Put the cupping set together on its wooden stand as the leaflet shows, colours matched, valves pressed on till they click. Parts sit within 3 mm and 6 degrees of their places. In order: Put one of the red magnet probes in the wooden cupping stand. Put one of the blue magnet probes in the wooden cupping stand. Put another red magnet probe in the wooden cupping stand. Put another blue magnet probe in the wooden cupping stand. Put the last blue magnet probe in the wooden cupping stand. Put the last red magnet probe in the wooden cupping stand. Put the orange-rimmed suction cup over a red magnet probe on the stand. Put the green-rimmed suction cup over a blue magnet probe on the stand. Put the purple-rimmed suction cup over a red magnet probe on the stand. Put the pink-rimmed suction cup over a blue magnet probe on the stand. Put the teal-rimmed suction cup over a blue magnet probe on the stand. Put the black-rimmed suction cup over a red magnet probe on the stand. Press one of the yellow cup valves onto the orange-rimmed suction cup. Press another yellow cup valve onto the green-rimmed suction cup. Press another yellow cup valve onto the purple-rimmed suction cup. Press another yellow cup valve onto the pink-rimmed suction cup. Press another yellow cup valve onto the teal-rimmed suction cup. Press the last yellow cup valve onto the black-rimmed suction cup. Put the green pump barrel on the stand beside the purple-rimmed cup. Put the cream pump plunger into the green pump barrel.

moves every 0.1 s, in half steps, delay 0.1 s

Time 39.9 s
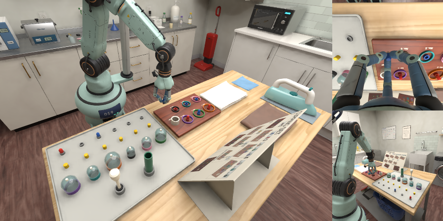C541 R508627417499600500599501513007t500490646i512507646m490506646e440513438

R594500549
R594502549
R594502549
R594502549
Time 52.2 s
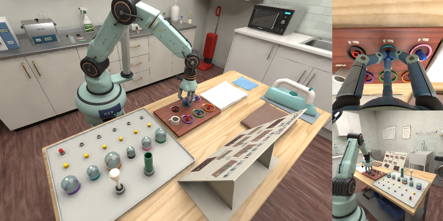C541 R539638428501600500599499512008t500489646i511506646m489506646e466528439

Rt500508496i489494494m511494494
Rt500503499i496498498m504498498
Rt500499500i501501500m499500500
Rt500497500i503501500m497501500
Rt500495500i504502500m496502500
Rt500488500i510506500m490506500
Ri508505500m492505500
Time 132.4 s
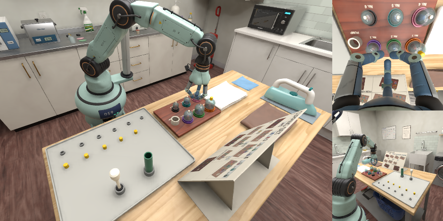C541 R544614406500600504599500512010t500484644i510506642m490506642e466530432

R406500451t500493503m490506505
R406500453i507504503
R406500453498500500500
R408500453
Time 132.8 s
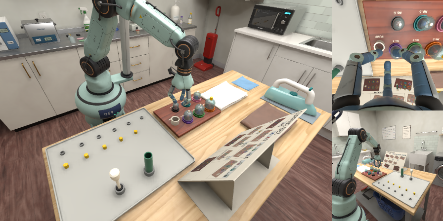C541 R523614396500600503599500512028t500478646i519511647m481511646e452521431

R408500451
R408500451
R408500453498500502500
R406498453
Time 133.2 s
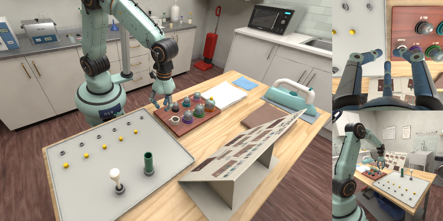C541 R503614386500600502599500512029t500478646i519511647m481511647e441515431

R406500453
R406504453498500500500
R408510453
R408516453
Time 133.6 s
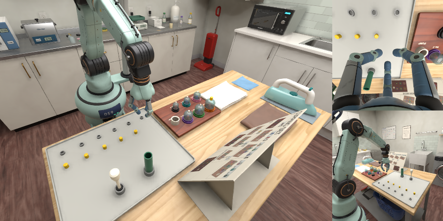C541 R482615376500600501599499512029t500478646i519511647m481511647e432512433

R412530454496498503500
R419546457
R434562465
R451578473
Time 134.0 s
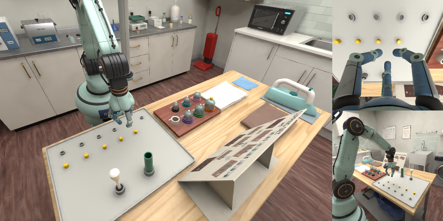C541 R463622366500600500599500513029t500478646i519511647m481511647e428512431

R471574482
R485560492
R496536499
R498516500
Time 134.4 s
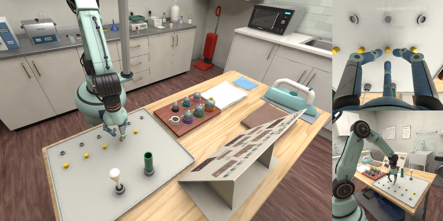C541 R458637363499600500599501513029t500478646i519511647m480511647e431516422

hold
hold
hold
R502512500
R502524502
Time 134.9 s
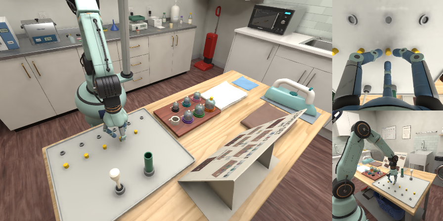C541 R458638363499600500599501513029t500478646i519511647m480511647e431516422

R502524502
R500518500
R500510500
hold
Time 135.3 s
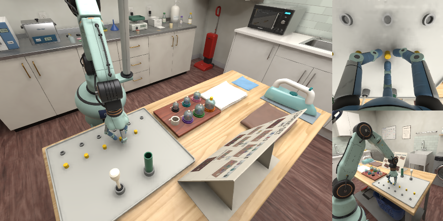C541 R458642363499600500599501513029t500478646i519511647m480511647e433518419

hold
Rt500506500i495497500m505497500
Rt500504500i497498499m503498499
Rt500509496i488493494m512493494
Rt500505500i496498500m504497500
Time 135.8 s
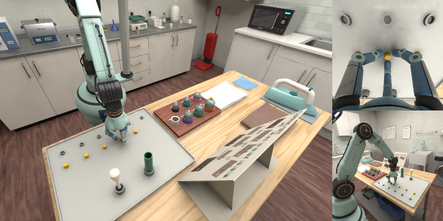C541 R458643364499600500599501513022t500482647i517509647m483510647e433518419

Rt500503501m502499501
Rt500502499i497499499m503498499
Rt500510493i485491490m515492490
Rt500518488i477486482m524486482
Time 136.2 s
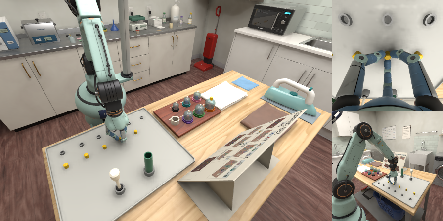C541 R458642364499600500599501513014t500485646i513507646m487507646e433518419

R500498500t500518489m523487482
R500480500i479488485m522487483
R502458502
R511432506
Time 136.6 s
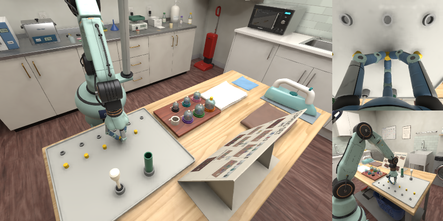C541 R458641364499600500599501513009t500487644i511506644m489507644e432517420

R524414513
R544414522
R563424529
R578442535
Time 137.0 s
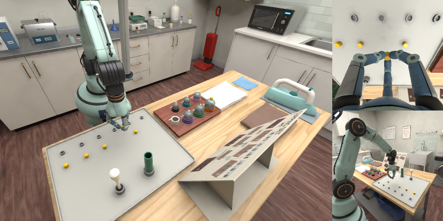C541 R463624366499600499599501513009t500487644i511506644m489507644e429512429

R589460541
R594476545i480489486m521486484
R596486544
R596496544
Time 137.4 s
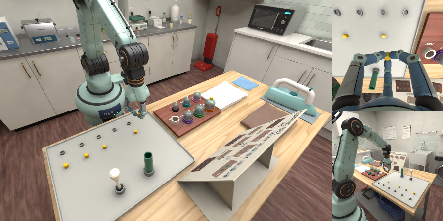C541 R482614375499600499599501513009t500487644i511506644m489506644e431512433

R600500546
R600502546
R598502546500502498500
R598500546
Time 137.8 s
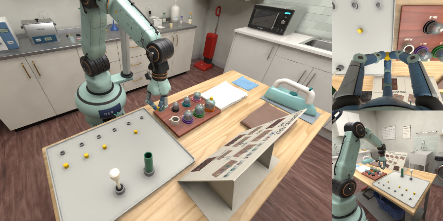C541 R503614384499600499599501513009t500487644i511506644m489506644e440515431

R596500544
R598502544i480490487m522486483
R598502546
R598502546
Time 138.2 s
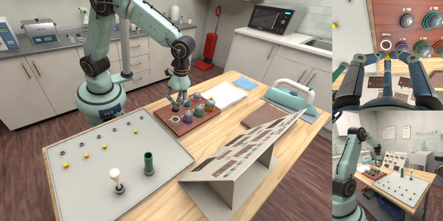C541 R524614394499600499599501512009t500487644i511506644m489506644e452521431

R596504544
R593510543
R585516540
R561524529
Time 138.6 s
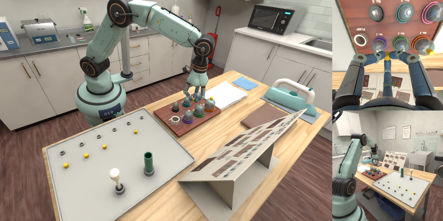C541 R546615404499600499599501512009t500487644i511506644m489506644e467530432

R535528515
R515518506t500518489i481490488
hold
hold
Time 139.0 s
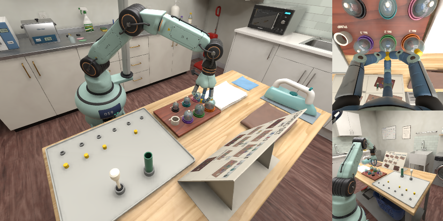C541 R555620408499600499599501512009t500487644i511506644m489506644e474537433

R498500500500500498500
R500500500
hold
R500502498
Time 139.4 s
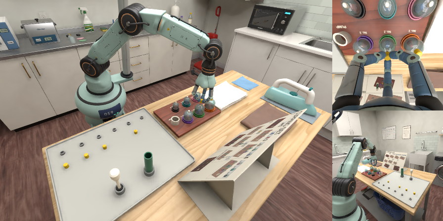C541 R555619408500600499599500512009t500487644i511506644m489506644e474536433

R500512498502500502500
R500524498505500503500m522485482
R502526498
R500522500
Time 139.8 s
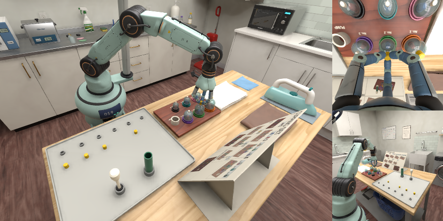C541 R555623408499600501599501512009t500487644i511506644m489506644e475538432

R500518500
R500516500
R500516500
hold
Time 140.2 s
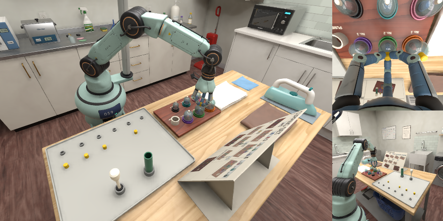C541 R555625408499600501599501512009t500487644i511506644m489506643e476539431

R500506500
R500500500
R500500500i482490489
R500500500
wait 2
Rt500509495i490495495m512492492
Rt500501500i499500500m501500500
Rt500498500i502501500m498501500
Rt500496500i503502500m497502500
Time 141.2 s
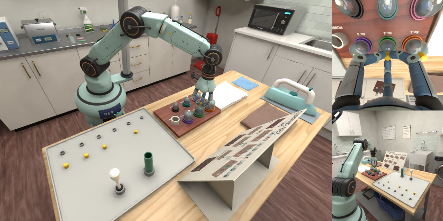C541 R555625408499600501599501512013t500485644i512507645m488508644e475539432

Rt500491500i509505500m493504500
Rt500489502i510506502m490505502
Rt500492502
hold
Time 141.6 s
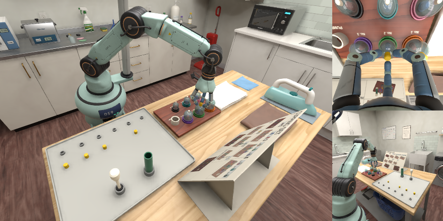C541 R555625408499600501599501512031t500476645i520512646m480512645e475539431

R498488500
R496470499m499501501
R476458487t500503501i497498500m502499501
R447458471
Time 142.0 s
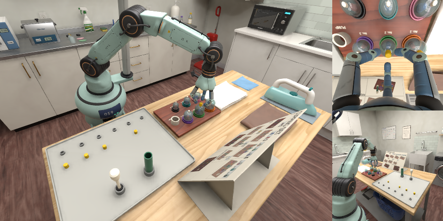C541 R554621407499600501599501512037t500474646i523513646m477513646e474538432

R421468457t500501499i497498499m502499499
R408480451t500509496i488493495m512493495
R406490449t500505498i496497498m505497498
R405496447t500510497i490494495m511494495
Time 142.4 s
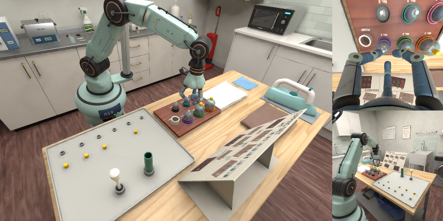C541 R536615398500600501599500512021t500480644i515509644m484509644e462528430

R406500449t500496503i506503503m495503503
R404500450
R406500451
R408500449
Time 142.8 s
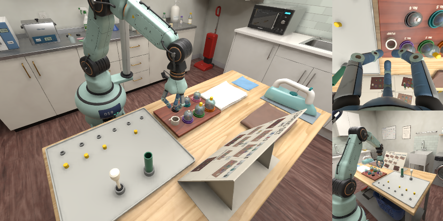C541 R515614387500600501599500512025t500479647i518510646m482510646e449520429

R406500449t500499500
R406500449
R406500449
R406500449498500500500
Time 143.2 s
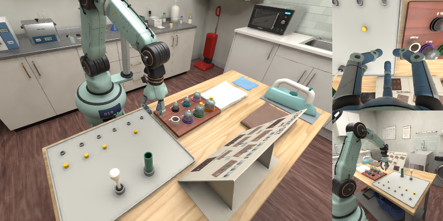C541 R495615376499600501599500512029t500478647i520511647m481511647e439515429

R403498448
R404498450
R403500448
R405502447
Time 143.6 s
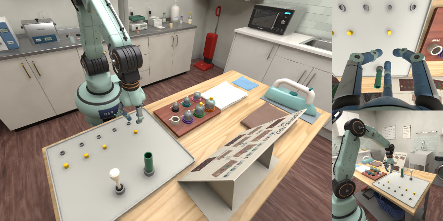C541 R474614366500600501599500512029t500478647i520511647m481511647e431513430

R406502449
R406502449
R403506448
R406514449498500500500
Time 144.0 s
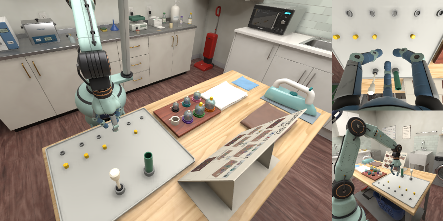C541 R453615355500600501599500512029t500478647i520511647m481511647e427513427

R410528451
R416544454
R427562460
R447576469
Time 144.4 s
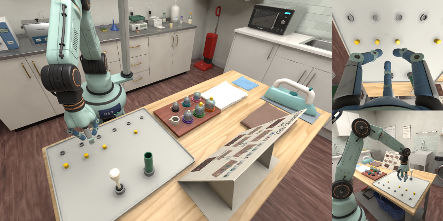C541 R433622344500600501599500512029t500478647i520511647m481511647e424515420

R467576481
R485560492
R496540499
hold
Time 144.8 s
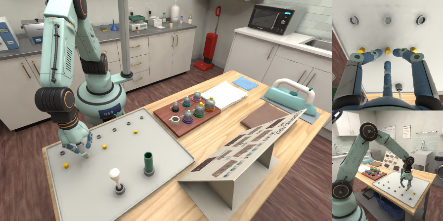C541 R427637341500600501599500512029t500478647i520511647m481511647e423521410

hold
hold
hold
R502514500
R502526498
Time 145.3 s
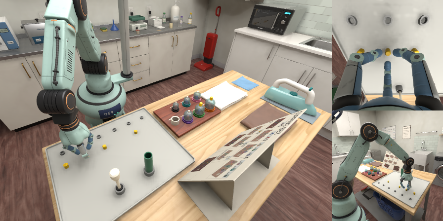C541 R427638341499600500599501512029t500478647i520511647m481511647e423521409

R502526498
R500520500
hold
hold
